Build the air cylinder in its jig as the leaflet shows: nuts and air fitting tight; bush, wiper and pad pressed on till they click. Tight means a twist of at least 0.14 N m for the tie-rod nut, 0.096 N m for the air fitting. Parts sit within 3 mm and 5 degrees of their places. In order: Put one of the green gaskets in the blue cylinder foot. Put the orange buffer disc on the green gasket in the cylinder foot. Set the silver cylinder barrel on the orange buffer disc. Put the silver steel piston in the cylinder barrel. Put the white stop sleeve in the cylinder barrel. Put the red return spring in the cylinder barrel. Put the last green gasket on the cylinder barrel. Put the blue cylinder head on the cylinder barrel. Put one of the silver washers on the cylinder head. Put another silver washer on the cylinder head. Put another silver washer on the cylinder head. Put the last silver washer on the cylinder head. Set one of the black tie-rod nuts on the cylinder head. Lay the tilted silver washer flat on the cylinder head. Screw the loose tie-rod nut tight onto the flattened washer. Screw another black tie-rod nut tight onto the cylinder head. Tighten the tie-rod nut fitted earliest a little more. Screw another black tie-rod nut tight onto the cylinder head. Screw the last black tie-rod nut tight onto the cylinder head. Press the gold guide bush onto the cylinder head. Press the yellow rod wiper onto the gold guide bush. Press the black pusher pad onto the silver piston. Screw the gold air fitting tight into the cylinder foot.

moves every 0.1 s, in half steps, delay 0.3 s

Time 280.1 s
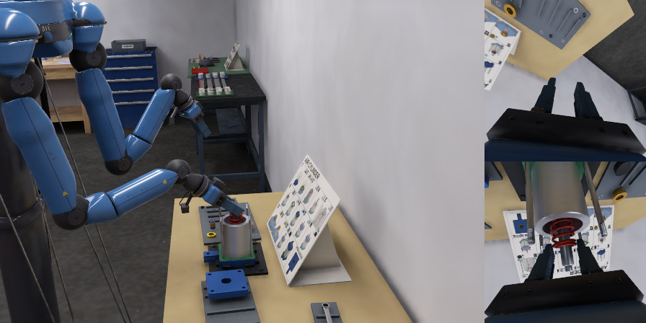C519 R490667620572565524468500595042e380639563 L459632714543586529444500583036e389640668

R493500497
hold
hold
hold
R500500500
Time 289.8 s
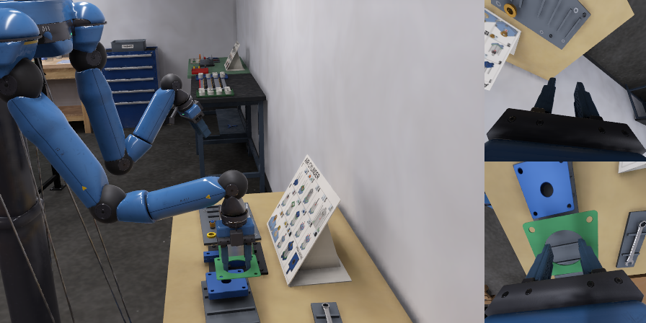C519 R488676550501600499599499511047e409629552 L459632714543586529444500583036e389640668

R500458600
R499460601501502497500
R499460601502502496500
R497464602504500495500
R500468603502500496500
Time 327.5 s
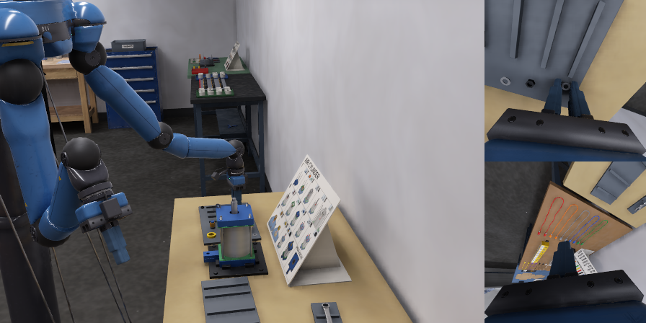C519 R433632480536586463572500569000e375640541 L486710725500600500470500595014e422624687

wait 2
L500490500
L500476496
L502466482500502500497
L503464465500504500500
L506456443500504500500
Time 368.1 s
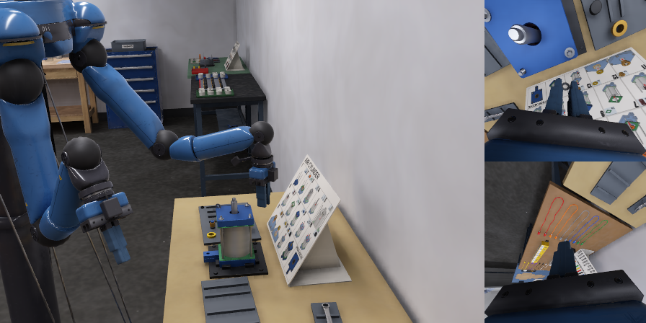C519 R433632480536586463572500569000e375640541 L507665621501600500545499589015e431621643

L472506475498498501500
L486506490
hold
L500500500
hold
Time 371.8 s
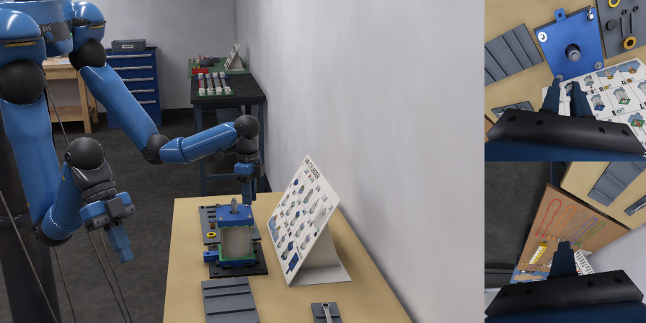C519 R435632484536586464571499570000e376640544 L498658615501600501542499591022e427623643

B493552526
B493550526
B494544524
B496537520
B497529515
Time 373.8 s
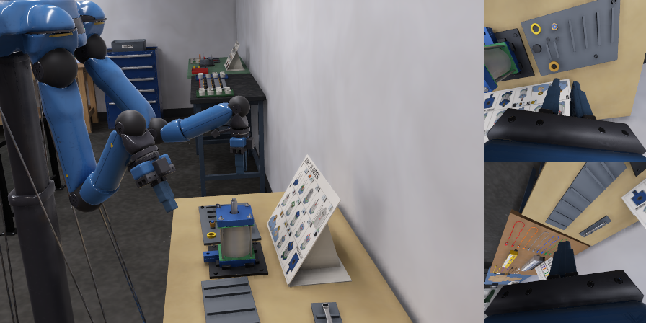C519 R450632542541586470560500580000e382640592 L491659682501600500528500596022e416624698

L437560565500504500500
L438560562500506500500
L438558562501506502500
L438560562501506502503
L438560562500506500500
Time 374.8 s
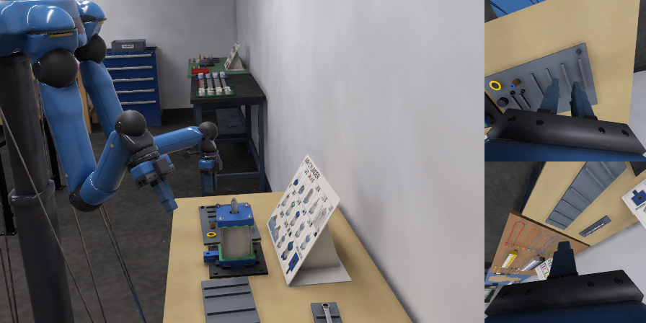C519 R450631542541586470560500580000e382640592 L459691715500600499537501593025e379640710

L485516517
hold
L500500500500500500500
hold
hold
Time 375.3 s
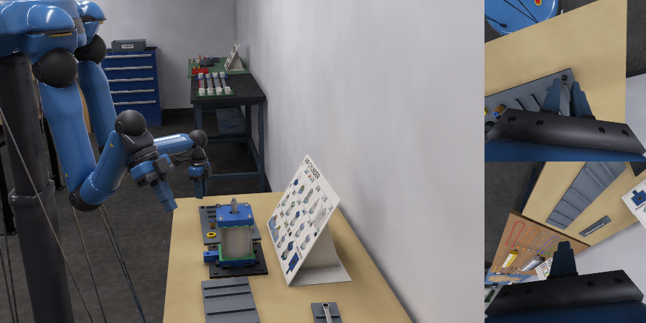C519 R450631542541586470560500580000e382640592 L451698722500600500539500592021e372641711

hold
hold
hold
L500498500
L499498503
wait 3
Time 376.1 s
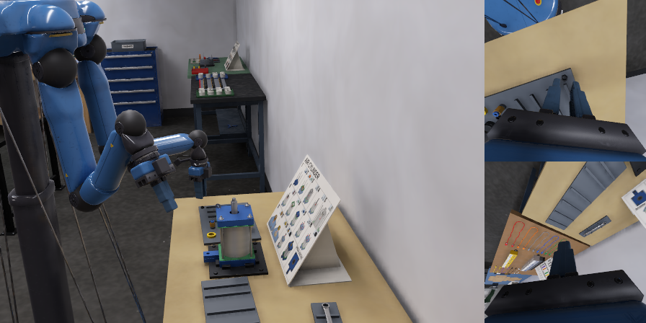C519 R450632542541586470560500580000e382640592 L451698722500600500539500592021e372641711

L499514498500492500500
L496530498500482500500
L496542498500480500500
L496544498500482500500
L499538498500488500500
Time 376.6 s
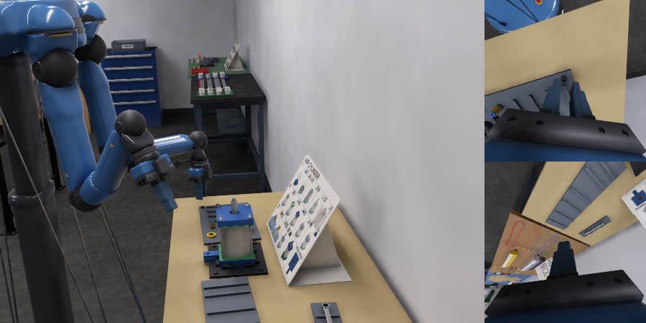C519 R450631542541586470560500580000e382640592 L451700722500600500535500594021e372641711

L500526500
L500512500
L500504500
hold
hold
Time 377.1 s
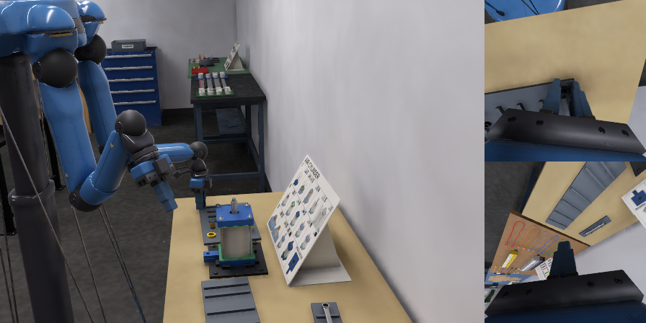C519 R450631542541586470560500580000e382640592 L451710722500600500524500597021e372641711

L498502501500500500479
hold
hold
hold
hold
L500502500
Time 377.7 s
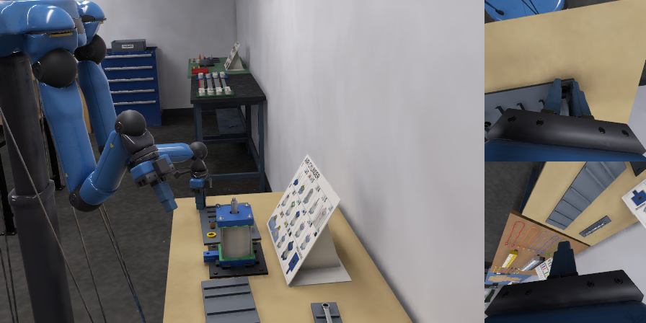C519 R450632542541586470560500580000e382640592 L451710722500600500524500597012e372641711

hold
hold
L501488497
L501474494
L505468482
L507466467
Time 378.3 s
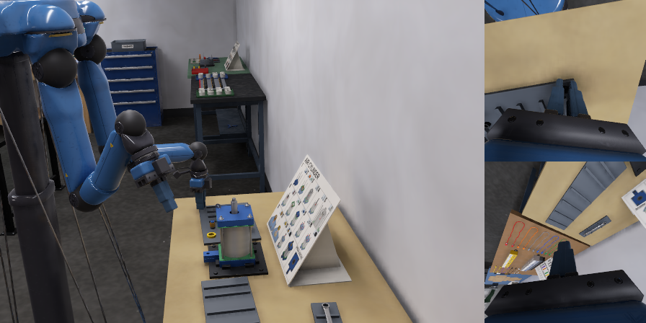C519 R450631542541586470560500580000e382640592 L451709722500600500524500597012e372641711

L512456445
L517448427500498500500
L520446418
L521446415
L520446413498498501500
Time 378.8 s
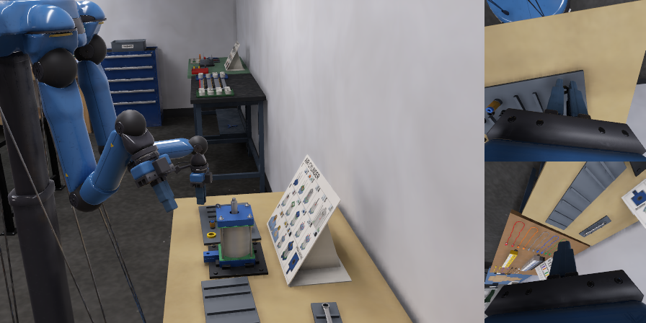C519 R450631542541586470560500580000e382640592 L452701714500600500524500597012e372641710

L522448412
L522450412
L521452410498498501500
L521452410
L521454410
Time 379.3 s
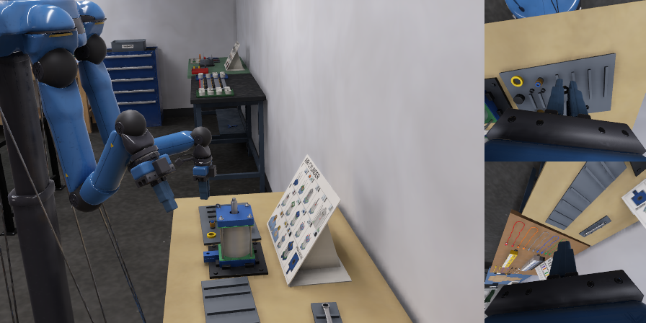C519 R450631542541586470560500580000e382640592 L458686691500600501522499598012e381639706

L522454409499498498500
L522456409
L521458408498498501500
L521460408
L523464407500498500500
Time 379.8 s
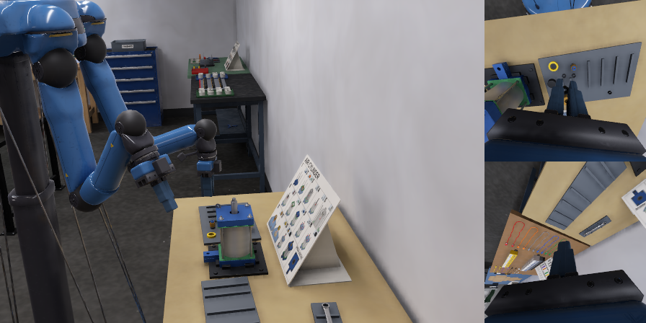C519 R450631542541586470560500580000e382640592 L464673666500600500520500598012e393635697

L521470408
L518480421
L513492439
L508506461497498499500
L505516478
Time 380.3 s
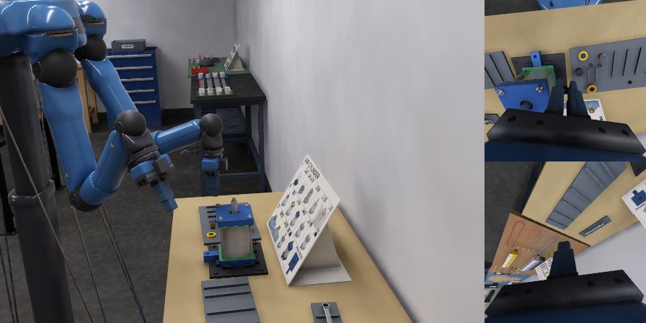C519 R450631542541586470560500580000e382640592 L470663641500600501519499598012e406626682

hold
hold
L500500500
hold
L500500500
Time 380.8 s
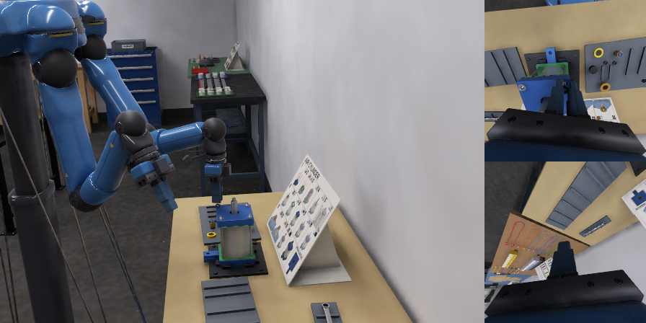C519 R450632542541586470560500580000e382640592 L473664630500600500518500598012e410621676

L500504500
L500510500
L500510500
L500508500
L500508500
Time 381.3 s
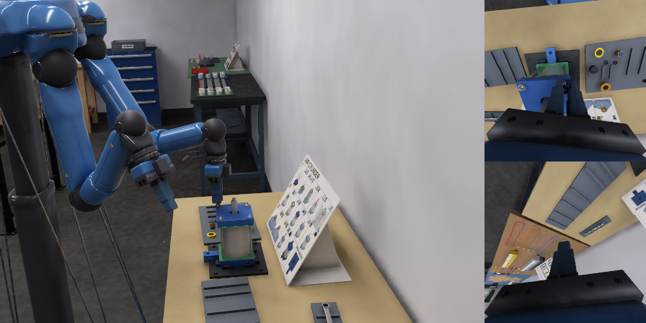C519 R450632542541586470560500580000e382640592 L473665630500600500518500598012e409622677

L500512500
L501514502
hold
hold
hold
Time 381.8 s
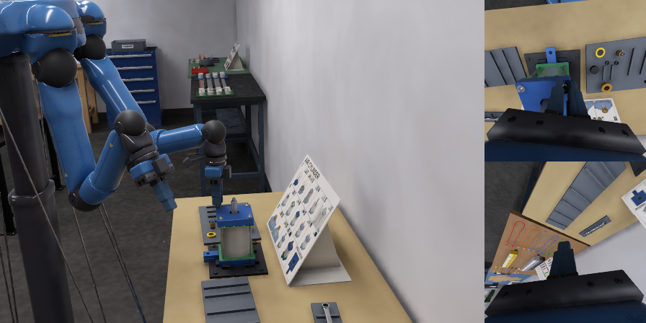C519 R450631542541586470560500580000e382640593 L473666630500600499518501598012e409621676

L501510502
L503506501
L501504502
hold
L499506503
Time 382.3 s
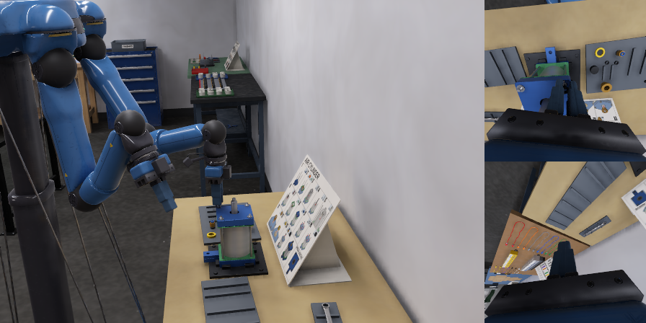C519 R450631542541586470560500580000e382640593 L473666630500600499518501598012e410621676

L497506502
hold
L496506500
L497506499
L499506498
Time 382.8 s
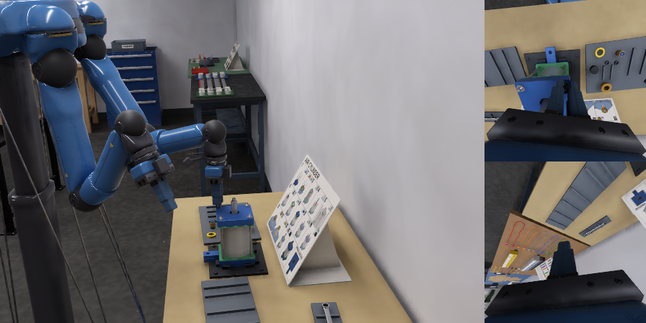C519 R450631542541586470560500580000e382640592 L473666630500600499518501598012e409622677

hold
L502506499
L503506501
L502506503
hold
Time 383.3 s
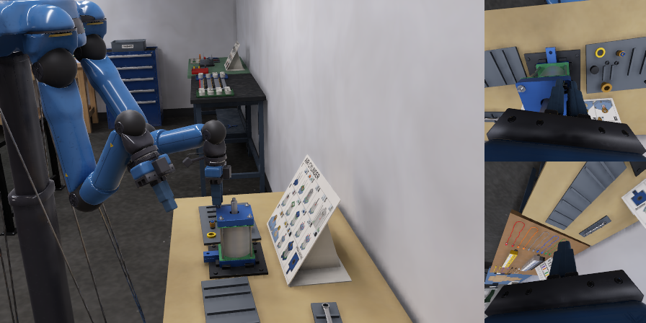C519 R450631542541586470560500580000e382640592 L473666630500600499518500598012e409622676

L499506503
hold
L498506501
hold
hold
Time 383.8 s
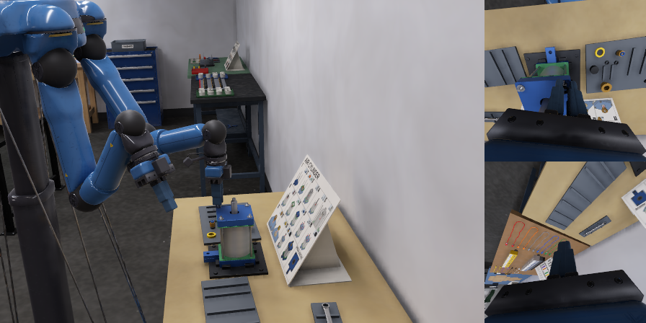C519 R450631542541586470560500580000e382640592 L473666630500600499518501598012e410621677

hold
L503506501
hold
L502506503
L500506504
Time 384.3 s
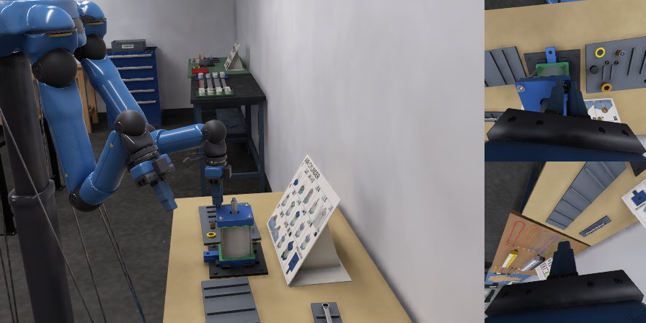C519 R450631542541586470560500580000e382640592 L473666630500600499518501598012e409622677

L498506504
L495506503
L494506502
L494506502
L496504498
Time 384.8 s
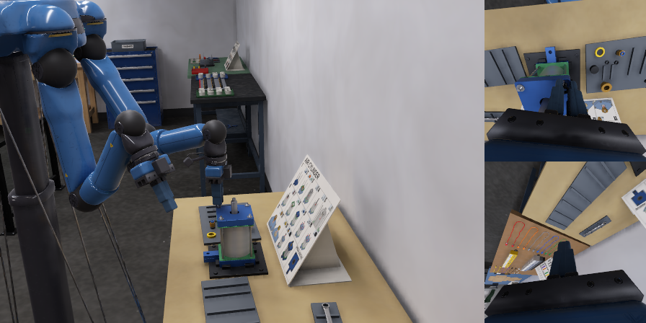C519 R450631542541586470560500580000e382640592 L473666630500600499518501598012e409622677

L498506497
L501506497
L502504499
L504506502
L505506504
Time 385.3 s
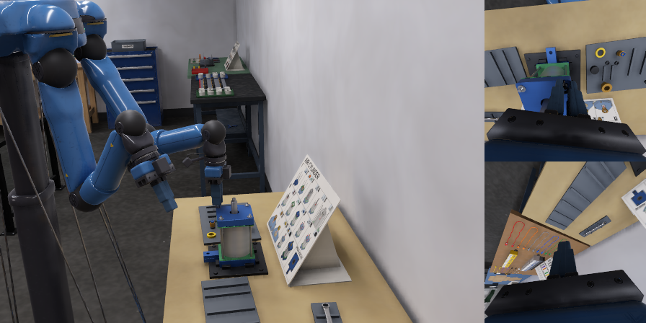C519 R450631542541586470560500580000e382640592 L473666630500600499518501598012e409622676

L500506504
L498506504
hold
hold
hold
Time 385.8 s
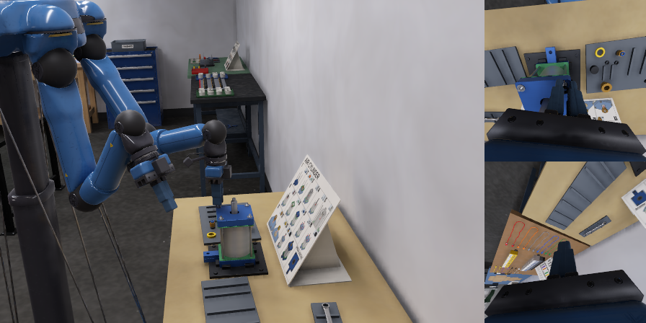C519 R450631542541586470560500580000e382640592 L473666630500600499518501598012e409622677

L498498501
L498492501
L500492500
hold
hold
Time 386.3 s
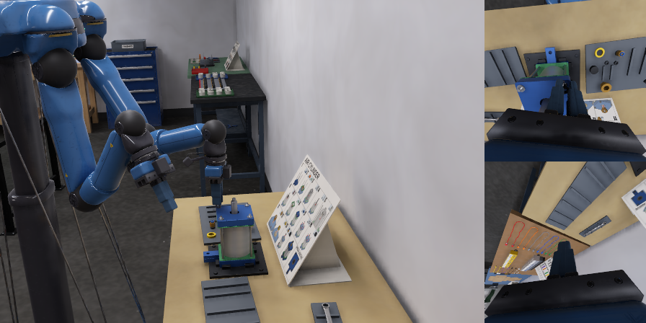C519 R450632542541586470560500580000e382640592 L473665630500600500518500598012e409622677

hold
L501492480
L504488462
L504488452502500499500
L503496453
L503510467
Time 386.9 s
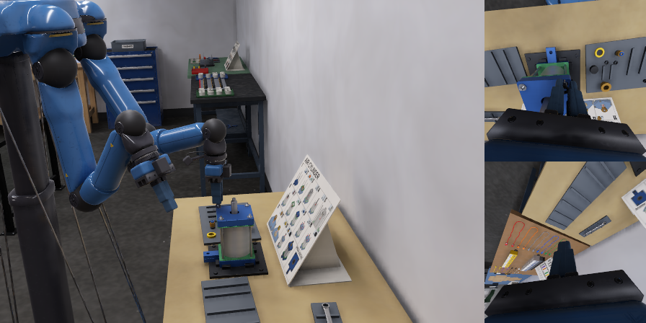C519 R450631542541586470560500580000e382640592 L473664629500600500518500598012e410621675

L501522487
L499518498
hold
hold
hold
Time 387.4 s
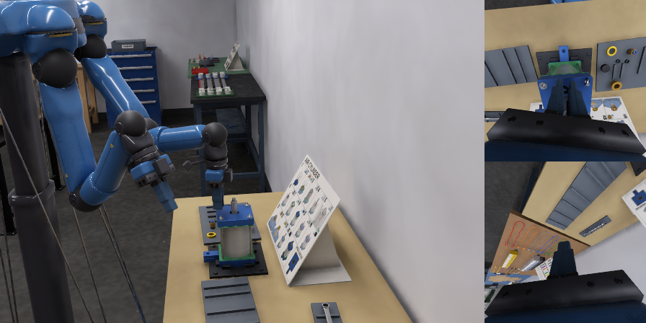C519 R450632542541586470560500580000e382640592 L474666619500600501518499598012e413616669

L500500500
L500504500
L500508500
L501508502
L499508503
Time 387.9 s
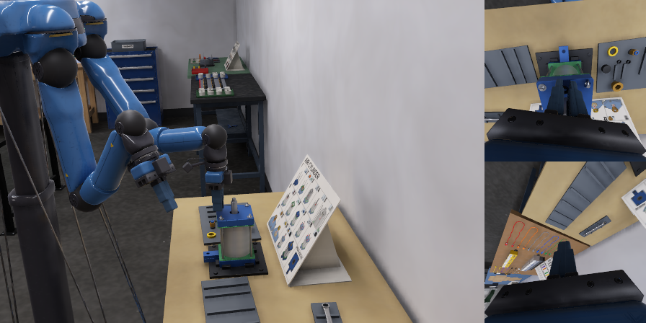C519 R450631542541586470560500580000e382640592 L474666619500600500518500598012e412616670

L498508501
L500508500
hold
L500500500
hold
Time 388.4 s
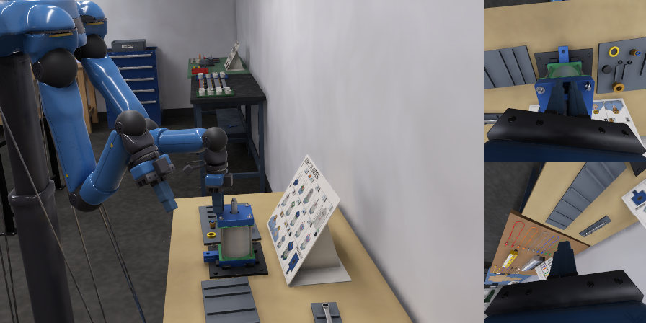C519 R450631542541586470560500580000e382640592 L474669619500600500518500598012e412616670

hold
L500500500500500500514
L500500500498500501507
L500502500
hold
hold
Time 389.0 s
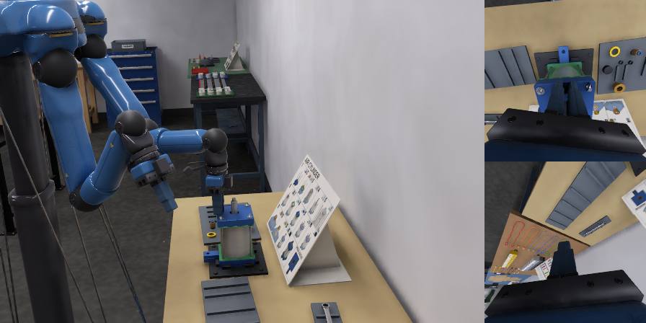C519 R450631542541586470560500580000e382640592 L474669619500600500518500598012e412616670

L497502499500500500481
hold
L499502498
hold
hold
